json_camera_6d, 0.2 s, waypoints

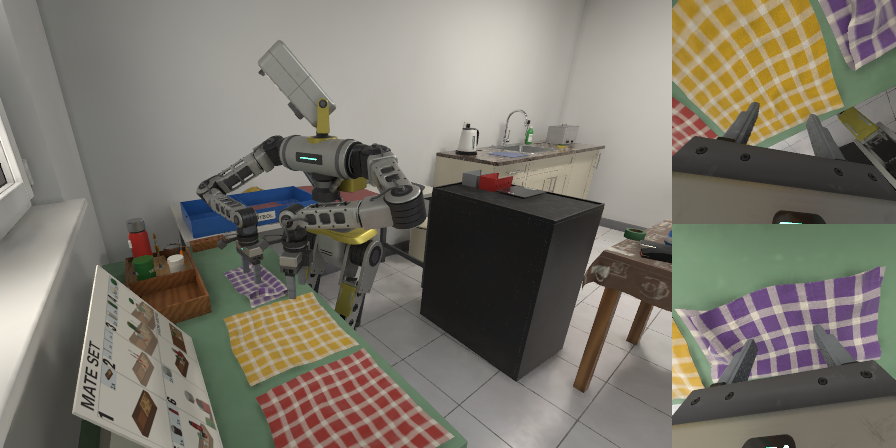R -291 175 1130, 1 94 35, -63 -27 73, 79. L -109 178 919, 0 94 35, 24 -34 91, 67. Base. Camera 592, -1 -94 -35
{"right": {"position": [-0.291, 0.175, 1.130], "rotation": [-0.780, 0.225, -0.585, -0.626, -0.271, 0.731], "gripper": 0.079}, "left": {"position": [-0.109, 0.178, 0.919], "rotation": [-0.970, -0.081, 0.228, 0.242, -0.343, 0.908], "gripper": 0.067}, "base": [0.000, 0.000, 0.000]}

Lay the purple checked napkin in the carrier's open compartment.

{"right": {"position": [-0.289, 0.179, 1.130], "rotation": [-0.780, 0.224, -0.585, -0.626, -0.271, 0.731], "gripper": 0.079}, "left": {"position": [-0.096, 0.177, 0.915], "rotation": [-0.951, -0.105, 0.291, 0.309, -0.336, 0.890], "gripper": 0.067}, "base": [0.000, 0.000, 0.000]}
